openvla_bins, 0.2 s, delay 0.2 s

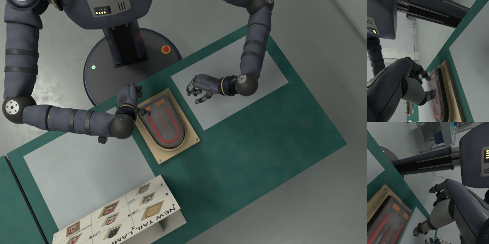R -148 -75 1337, 47 -5 88, -51 -83 22, 64, tips 15 -7 124, 15 101 125, 7 43 74, -10 40 66, -21 39 60. L 37 -88 1385, -49 56 67, 70 71 -8, 12, tips 15 -28 125, 15 -67 126, 7 -43 74, -10 -40 66, -22 -39 59. Base. Camera 1426, 0 -26 -97

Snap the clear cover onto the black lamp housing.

done
